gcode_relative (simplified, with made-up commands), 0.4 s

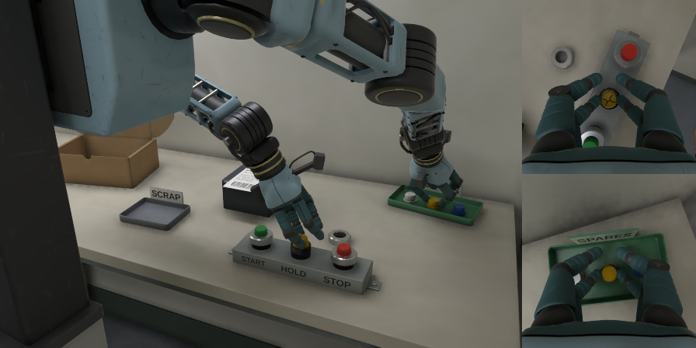R 676 -359 815, 56 -10 -82, -19 -98 0, 16, tips 19 -16 131, 19 17 131, -19 19 132, -19 -18 132. L 311 -211 857, 22 -43 -88, -89 -46 0, 17, tips 19 17 131, 19 -17 131, -19 -18 131, -19 19 132. Base. Camera -346 -524 1277, 78 49 -39, 52 -85 -2

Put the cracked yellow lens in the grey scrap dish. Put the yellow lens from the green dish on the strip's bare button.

T1 G91 G1 X-0.7 Y0.6 Z20.6 A0.0 B0.0 C-0.2 S17.0
T1 M100 (middle) 0.0 -1.0 0.0
T2 G91 G1 X0.1 Y5.8 Z16.8 A0.1 B0.1 C0.5 S17.2
T2 M100 (middle) 0.0 1.1 -0.5
T2 M100 (ring) 0.0 -1.1 -0.3
